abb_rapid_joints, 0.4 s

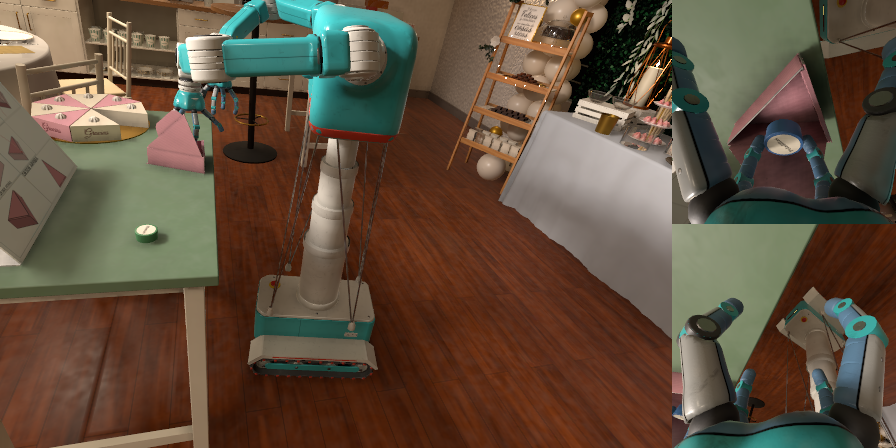R joints 81 63 -98 108 -89 55 64, 432 -250 875, 2 14 -99, -99 10 0, 105, tips 0 -60 123, 59 0 123, 0 59 123, -60 0 123. L joints 80 22 -81 80 -100 85 -73, 465 47 883, 2 10 -99, -84 -54 -8, 122, tips 0 98 106, 99 0 106, 0 -38 124, -37 0 124. Torso joints 472. Base. Camera 179 1215 1346, -14 -84 -52, -99 7 15
T_ROB_R: MoveAbsJ [80.8,63.4,-98.2,107.5,-89.2,54.9,64.3], vmax, fine, tool0;
T_ROB_R: g_MoveTo 105.4;
T_ROB_R: Set_thumb [0.0,-59.6,123.2];
T_ROB_R: Set_index [59.5,0.0,123.1];
T_ROB_R: Set_middle [0.0,59.2,123.1];
T_ROB_R: Set_ring [-59.7,0.0,123.3];
T_ROB_L: MoveAbsJ [80.5,21.7,-81.3,79.6,-100.0,84.5,-72.8], vmax, fine, tool0;
T_ROB_L: g_MoveTo 122.5;
T_ROB_L: Set_thumb [0.0,97.7,105.7];
T_ROB_L: Set_index [98.5,0.0,106.3];
T_ROB_L: Set_middle [0.0,-38.2,124.4];
T_ROB_L: Set_ring [-37.3,0.0,124.1];
Set_torso [471.9];
Set_base [0.0,0.0,0.0];

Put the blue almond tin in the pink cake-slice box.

T_ROB_R: MoveAbsJ [80.7,63.4,-98.1,107.5,-89.1,54.8,64.2], vmax, fine, tool0;
T_ROB_R: g_MoveTo 105.8;
T_ROB_R: Set_thumb [0.0,-59.3,123.0];
T_ROB_R: Set_index [60.2,0.0,122.7];
T_ROB_R: Set_middle [0.0,59.7,122.8];
T_ROB_R: Set_ring [-60.2,0.0,122.9];
T_ROB_L: MoveAbsJ [80.1,22.2,-81.5,79.9,-100.2,84.3,-72.9], vmax, fine, tool0;
T_ROB_L: g_MoveTo 107.6;
T_ROB_L: Set_thumb [0.0,98.2,106.2];
T_ROB_L: Set_index [98.4,0.0,106.3];
T_ROB_L: Set_middle [0.0,-24.4,121.9];
T_ROB_L: Set_ring [-24.5,0.0,121.7];
Set_base [0.1,0.0,0.0];
